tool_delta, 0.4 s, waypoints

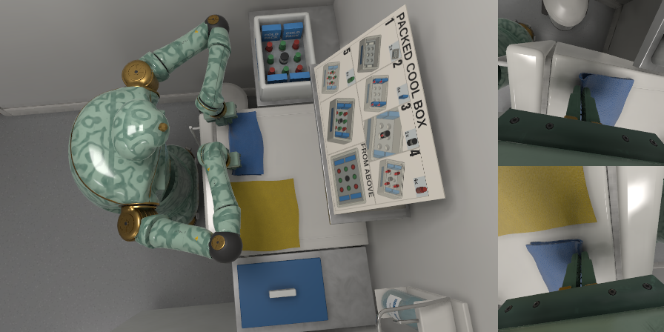R -61 1251 261, 25 97 3, -96 25 -8, 4. L -78 1251 438, 23 97 3, 97 -23 9, 4. Base. Camera 1277, 0 98 21, 100 0 0

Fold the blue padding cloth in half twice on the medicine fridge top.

R500501500500500500498 L500500500500500500496
